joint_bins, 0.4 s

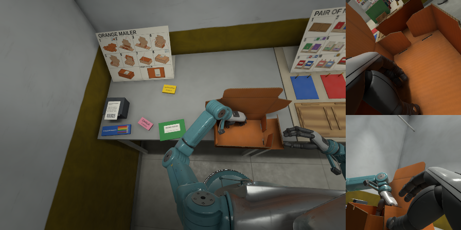R joints -13 24 2 110 126 -63 -71, 327 -131 921, 8 92 -38, 49 29 82, 46, tips 16 16 125, 21 77 125, 4 77 125. L joints 35 24 -39 103 61 -78 -30, 419 62 838, -9 -4 -100, -25 97 -1, 50, tips 15 -14 124, 21 -79 125, 4 -78 125. Torso joints 305. Base. Camera 149 251 1648, 37 16 -91, 5 -99 -15

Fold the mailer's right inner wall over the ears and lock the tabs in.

166 132 107 117 110 108 110 133 128 125 128 128 131 128 128 131 128 128 128 128 128 128 128 128 140 128 128 128 128 128 128 128 128 128 128 128 128 128
